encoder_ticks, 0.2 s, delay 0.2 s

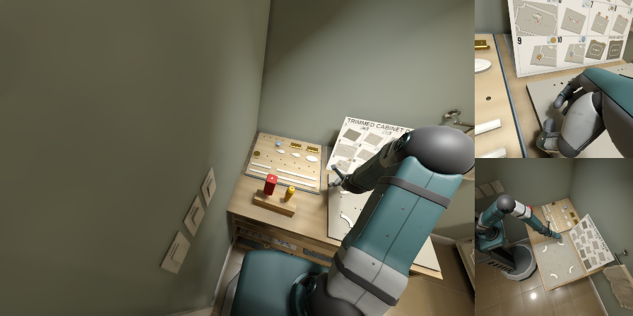R joints 18 44 117 -16 40, 579 -135 71, 20 34 -92, 65 -75 -14, 12, tips 17 28 106, 18 66 107, 6 43 74. Torso joints 691. Base. Camera 13 194 837, 60 18 -78, 28 -96 0
2254,2544,3379,1871,2499,12,17,28,106,18,66,107,6,43,74,691,0,0,2048

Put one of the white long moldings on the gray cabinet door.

2150,2546,3401,1833,2258,12,18,28,106,17,66,107,6,44,74,691,0,0,2048
